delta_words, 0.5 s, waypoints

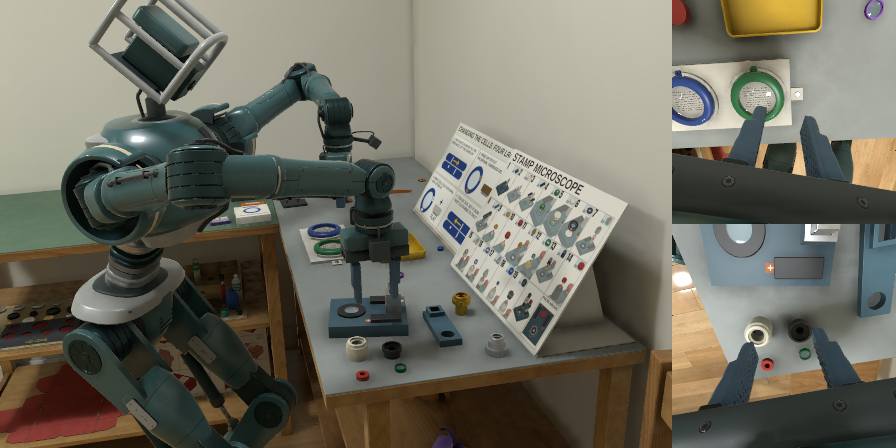R 44 505 1046, 0 100 -1, 98 0 20, 55. L -11 464 1474, 0 100 0, -12 0 -99, 35. Base. Camera 616, -2 33 94, 100 5 0

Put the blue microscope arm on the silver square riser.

R right 0 L right 0 B501559464
